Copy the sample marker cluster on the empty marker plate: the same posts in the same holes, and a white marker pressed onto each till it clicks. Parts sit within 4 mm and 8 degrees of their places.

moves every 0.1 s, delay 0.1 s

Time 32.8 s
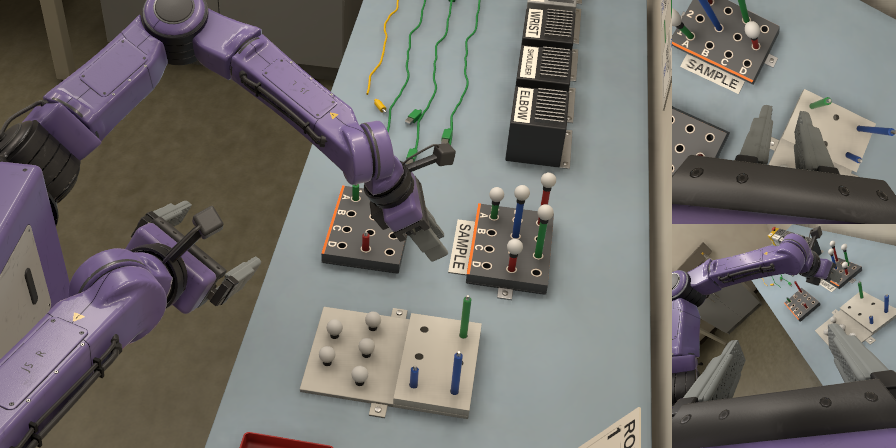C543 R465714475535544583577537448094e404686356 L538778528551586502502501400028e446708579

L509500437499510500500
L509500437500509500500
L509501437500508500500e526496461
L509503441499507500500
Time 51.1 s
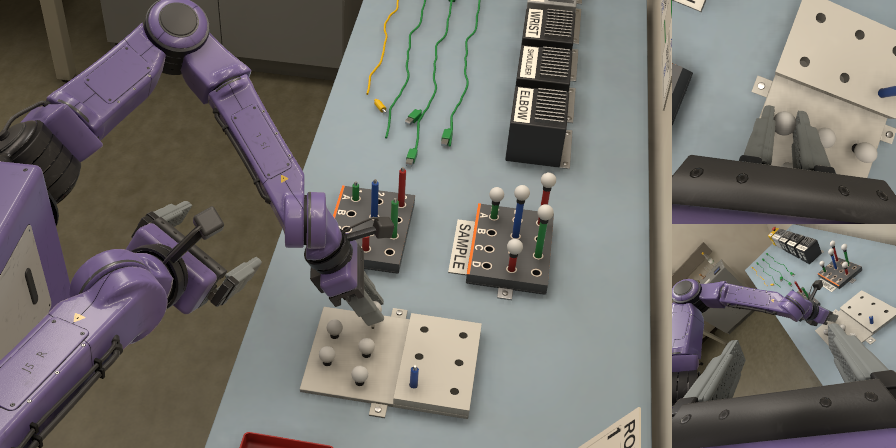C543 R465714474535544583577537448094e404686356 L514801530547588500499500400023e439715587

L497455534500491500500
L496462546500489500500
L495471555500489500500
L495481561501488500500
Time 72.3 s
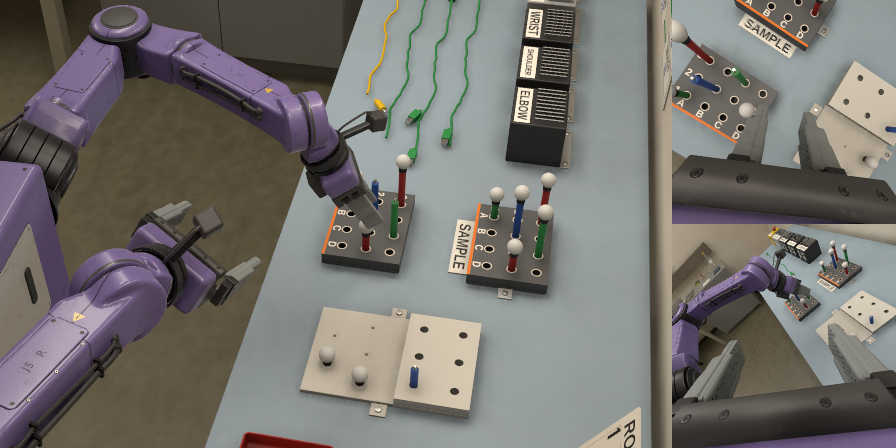C543 R465714475535544583577537448094e404686356 L510777546547588507513501401036e421724597

L477505436499510501500e523471487
L476509437499510501500
L477518439500510501500
L479528444500510501500
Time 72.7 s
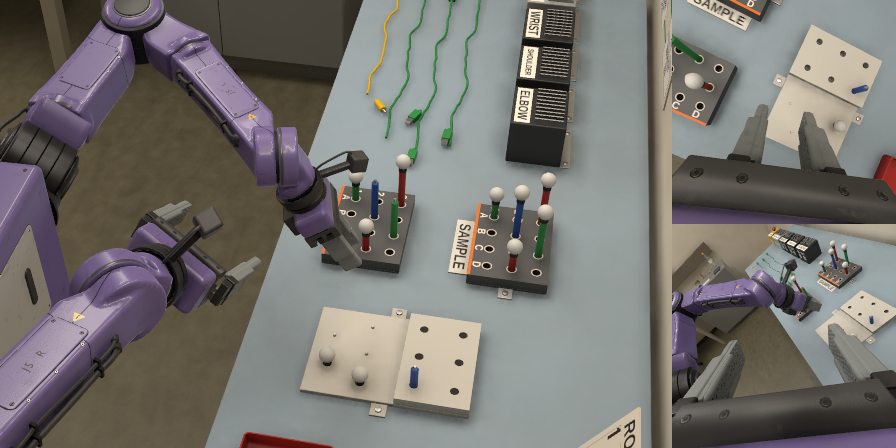C543 R465714475535544583577537448094e404686356 L503779527547588502503501400036e430713592

L483538454499508501500
L487545467499507501500e531496479
L492544480499505501500e525507485
L495537491499504501500e517510491
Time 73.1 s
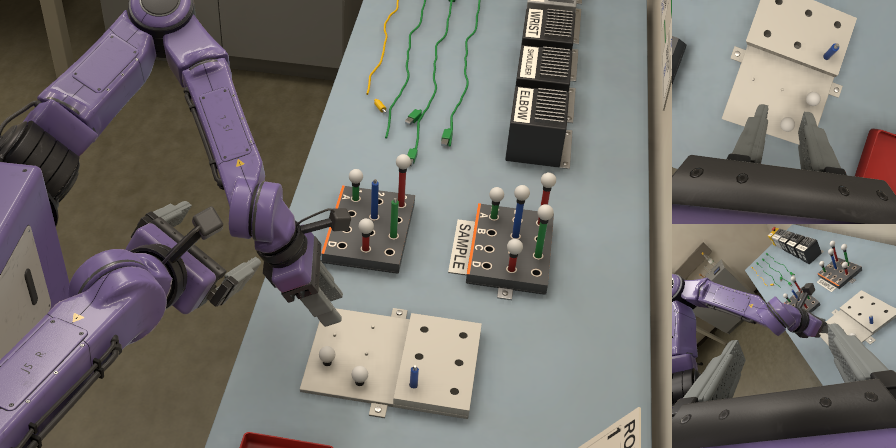C543 R465714474535544583577537448094e404686356 L497794512546589498493501400036e441709583

L498525497
L499514499
hold
hold
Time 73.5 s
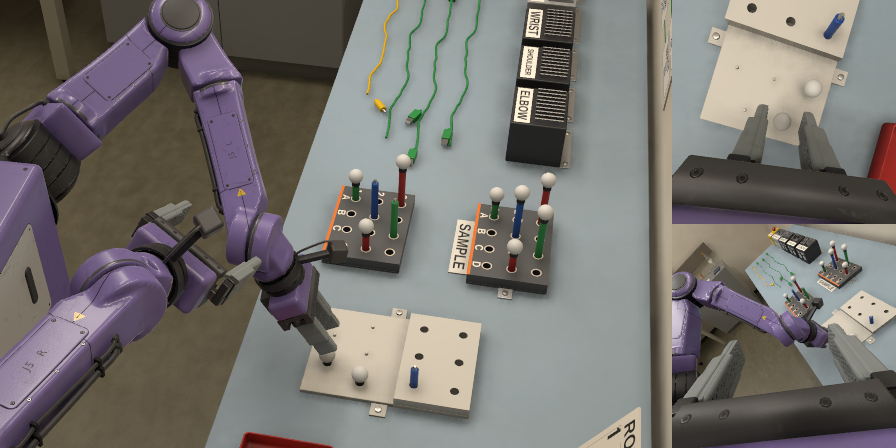C543 R465714475535544583577537448094e404686356 L496801511546589496491501400036e444711581

hold
hold
L500513500
L500524500
L500530501
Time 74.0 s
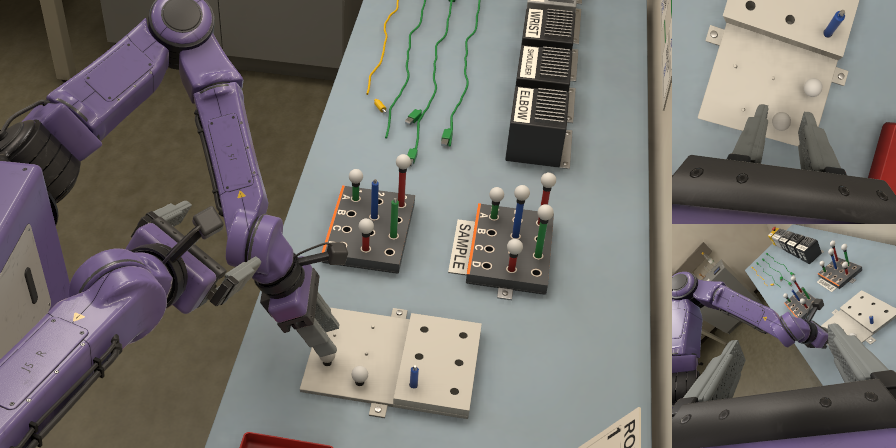C543 R464714475535544583577537448094e404686356 L496804511546589496491501400036e446712580

L500524500
L500514500
hold
hold
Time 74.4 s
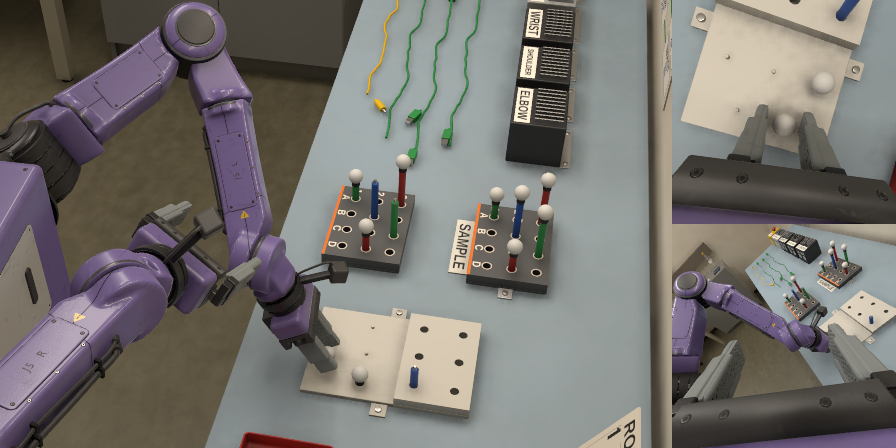C543 R465714475535544583577537448094e404686356 L497810511546589496491501400036e448714578

hold
hold
L500500500500500500464
hold
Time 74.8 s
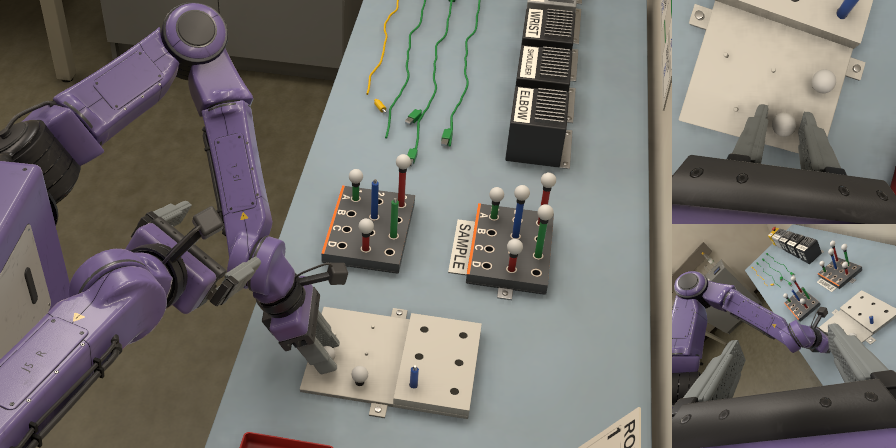C543 R465714475535544583577537448094e404686356 L496811511546589496491500400024e448714578

hold
hold
L499498500
L500491500
L500481501e491496507
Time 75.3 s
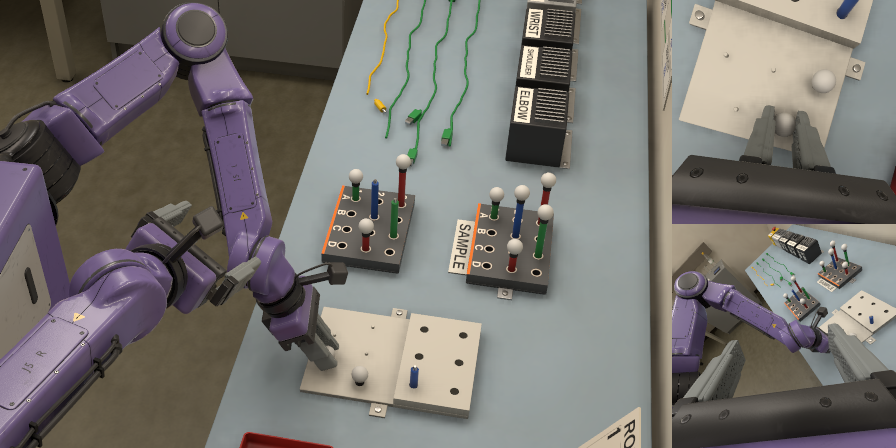C543 R465714474535544583577537448094e404686356 L496810511546589496491500400023e448714579

L501468503500498500500e485492511
L502458508500496500500
L504452516500494500500
L507451526500493500500
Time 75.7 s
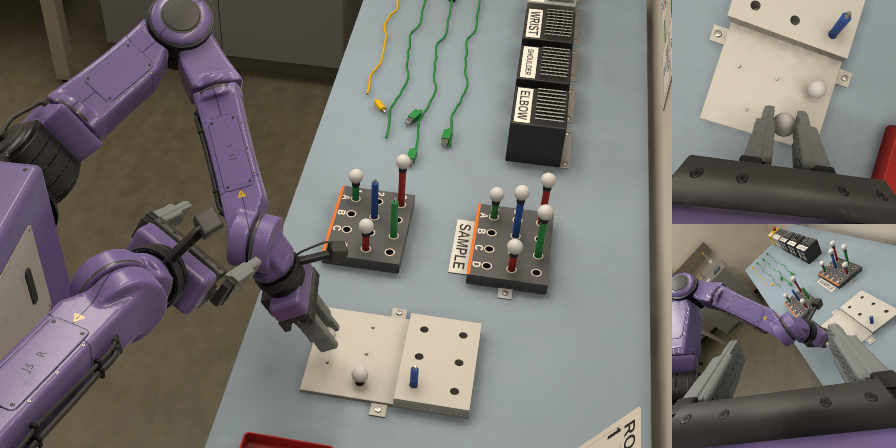C543 R465714474535544583577537448094e404686356 L497794515546589498496500400023e441711584

L509456537500492500500
L512463546500491500500e462520527
L513472553501490500500e464530525
L515479556501490500500
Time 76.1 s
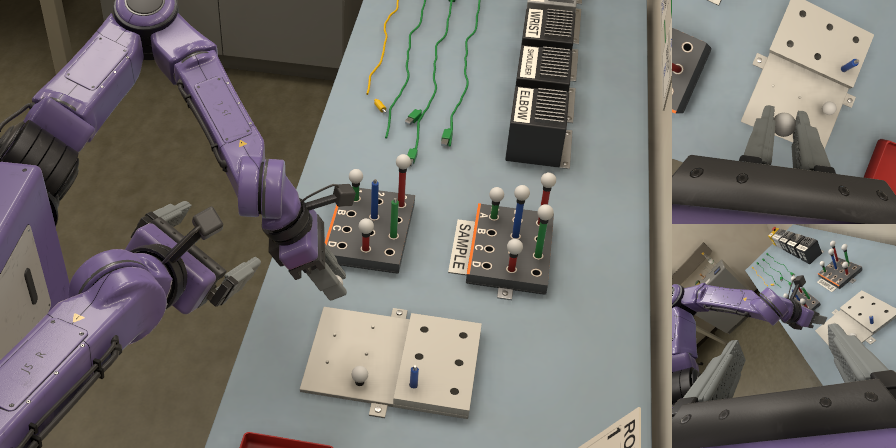C543 R465714474535544583577537448094e404686356 L501783528546589502504500400023e427716593

L515485559501490500500
L515490560501490500500
L515494561501489500500
L515497561501489500500
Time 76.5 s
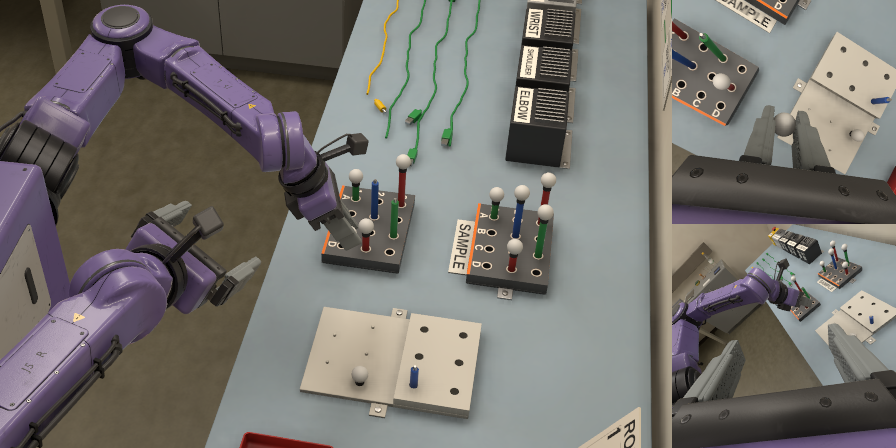C543 R465714474535544583577537448094e404686356 L506778548546589507516500401023e417730599

L515499561501490500500
L515500562501491500500
L515501562501491500500
L515501561501491500500
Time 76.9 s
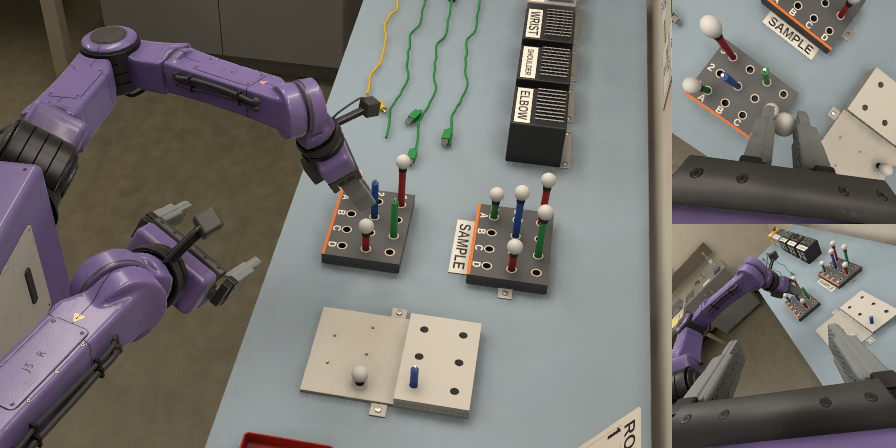C543 R465714475535544583577537448094e404686356 L513778572544589513528500404023e413738599

L514504556501493500500
L512507549501494500500
L508512534
L504515519
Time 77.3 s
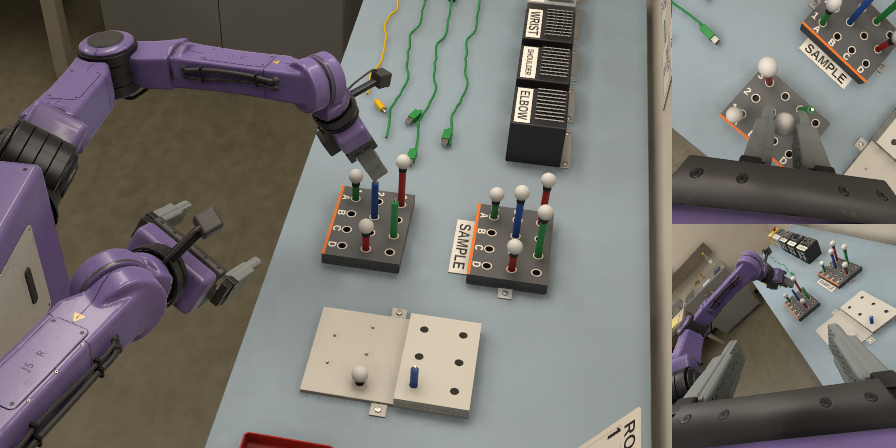C543 R465714475535544583577537448094e404686356 L517780587543589516534500406023e412738599

L501512506500499500500
L500506501
hold
L500500500
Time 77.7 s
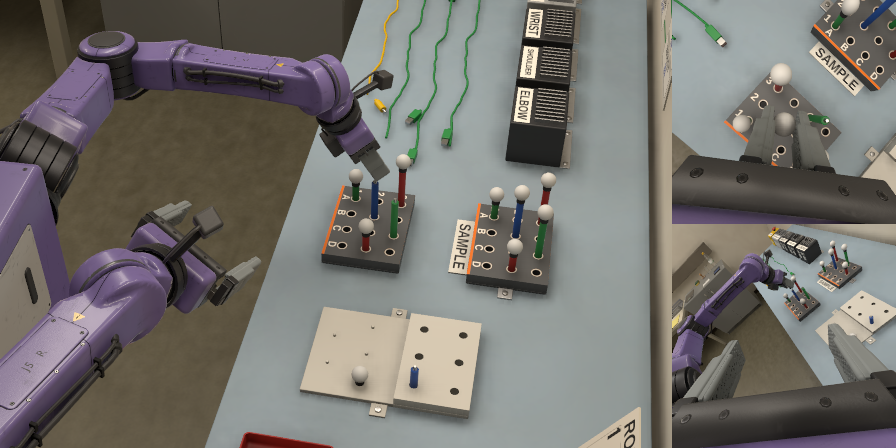C543 R465714475535544583577537448094e404686356 L517783588543589516535500406023e412739599

hold
L500501500
L500503499
L500506499
L499510499
L499512500
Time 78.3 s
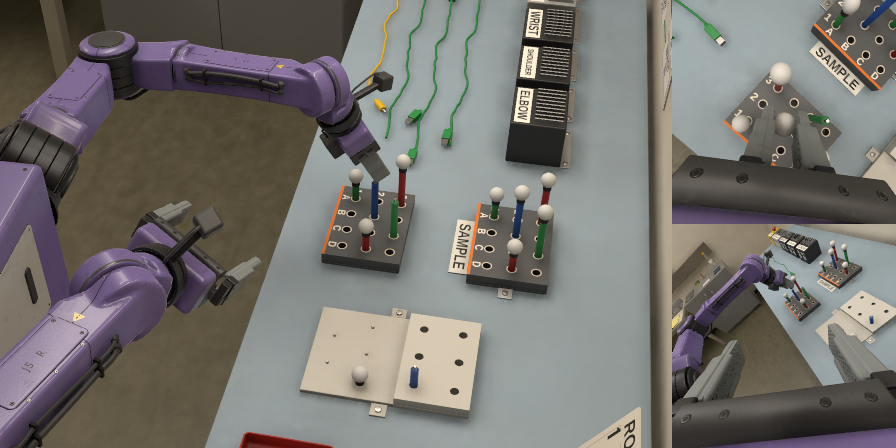C543 R465714474535544583577537448094e404686356 L517785588543589517535501406023e412739599

L499515500
L500515500
L499514500500500500500
L500513500
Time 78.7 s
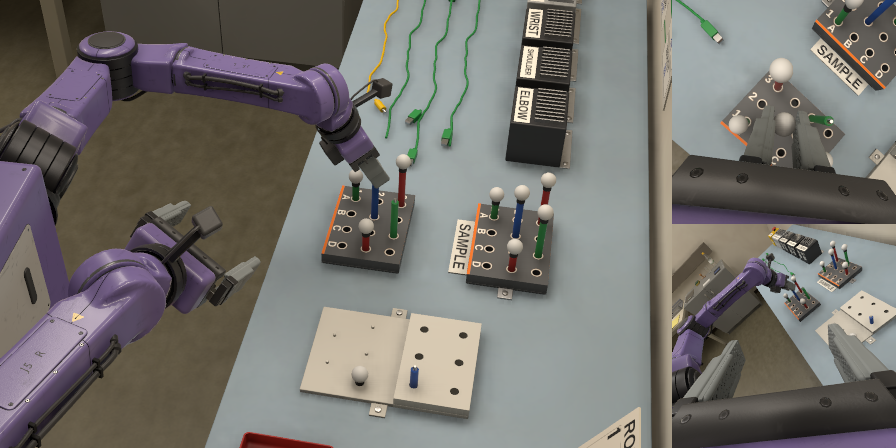C543 R464713474535544583577537448094e404686356 L517787588544588517535501406023e412739599

L500507502
L501502502
hold
L500501501
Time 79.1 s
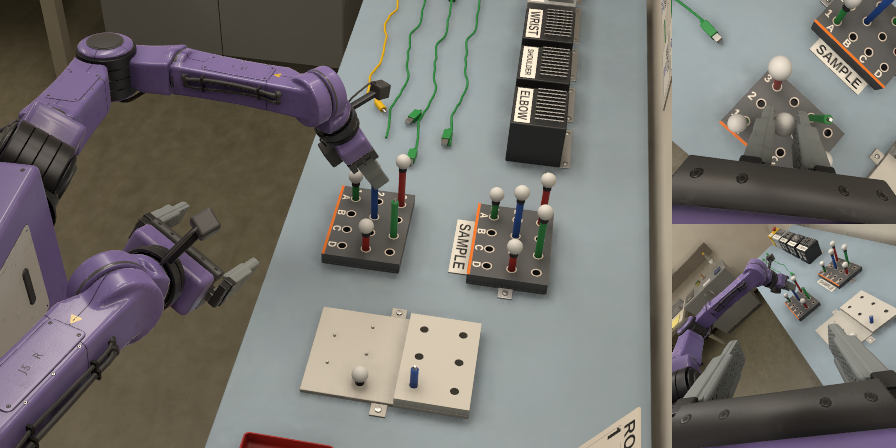C543 R465714474535544583577537448094e404686356 L517787588544588516535500406023e412739599

hold
hold
hold
L500501501500500501513
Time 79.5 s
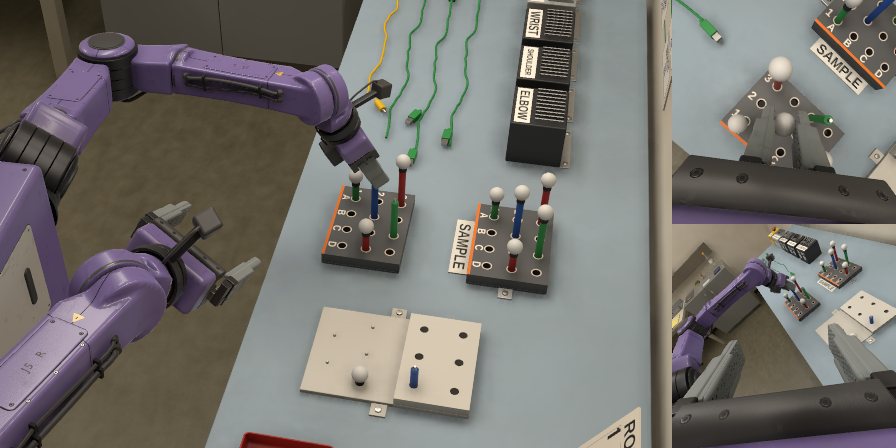C543 R465714474535544583577537448094e404686356 L517787588544589516535500406023e412739599

hold
hold
hold
L500498500
L500488500
